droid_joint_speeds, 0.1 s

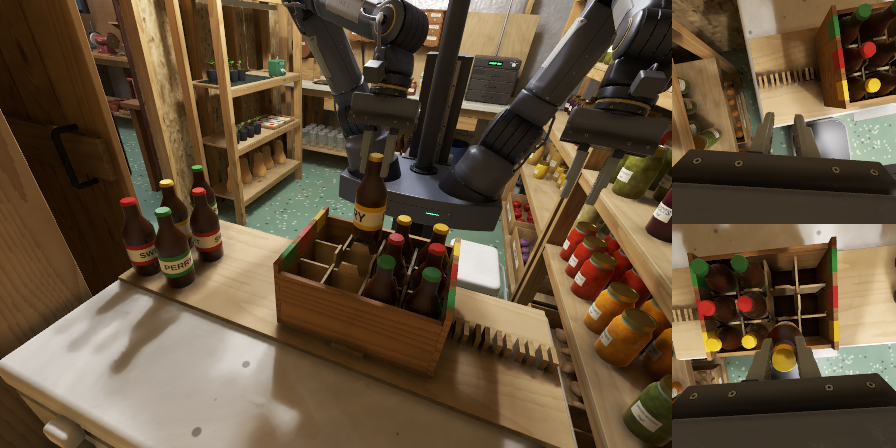R joints 1 28 46 99 -48 70 60, 450 -54 285, 26 0 -97, -1 -100 0, 26. L joints -13 -2 -13 110 -17 53 -12, 422 269 295, 33 -9 -94, -27 -96 0, 23. Torso joints 581. Base. Camera 979 63 500, -80 -28 -53, -36 93 5

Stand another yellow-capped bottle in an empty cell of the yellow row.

[0.07, 0.17, -0.07, 0.23, -0.24, -0.28, 0.21, 1.00, 0.00, 0.00, 0.00, 0.00, 0.00, 0.00, 0.00, 0.79, 0.001, 0.000, 0.000, 0.00]
